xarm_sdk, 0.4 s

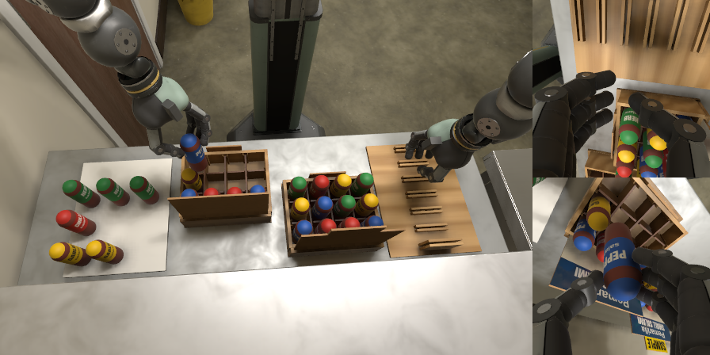R 454 -265 237, 17 23 -96, -70 72 5, 36, tips 0 -26 145, 23 20 146, 0 27 147, -23 21 146. L 500 229 171, -16 0 -99, 99 -2 -16, 15, tips 0 17 145, 23 -15 146, 0 -15 146, -23 -15 146. Base. Camera 767 -141 769, -39 4 -92, 8 100 1
right.set_servo_cartesian([454.2, -265.1, 237.1, 176.8, 16.4, -136.7])
right.set_gripper_position(240)
right.move_thumb(0.0, -25.9, 145.0)
right.move_index(23.0, 19.8, 146.2)
right.move_middle(0.0, 27.4, 147.3)
right.move_ring(-23.0, 21.1, 146.0)
left.set_servo_cartesian([500.4, 229.5, 171.3, -171.0, 0.1, 88.6])
left.set_gripper_position(98)
left.move_thumb(0.0, 16.9, 144.7)
left.move_index(23.0, -14.6, 146.1)
left.move_middle(0.0, -15.4, 146.4)
left.move_ring(-23.0, -15.3, 146.2)
base.move(0.0, 0.0, 0.0)

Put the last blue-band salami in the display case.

right.set_servo_cartesian([468.3, -239.9, 191.9, 176.8, 16.6, -136.7])
right.set_gripper_position(140)
right.move_thumb(0.0, -22.4, 144.0)
right.move_index(23.0, 19.6, 146.2)
right.move_middle(0.0, 21.4, 145.5)
right.move_ring(-23.0, 21.9, 146.0)
left.set_servo_cartesian([500.2, 229.6, 171.4, -171.1, 0.1, 88.6])
left.set_gripper_position(101)
left.move_thumb(0.0, 16.6, 144.6)
left.move_index(23.0, -14.5, 146.2)
left.move_middle(0.0, -15.5, 146.4)
left.move_ring(-23.0, -15.4, 146.1)
base.move(-0.1, -0.1, 0.0)
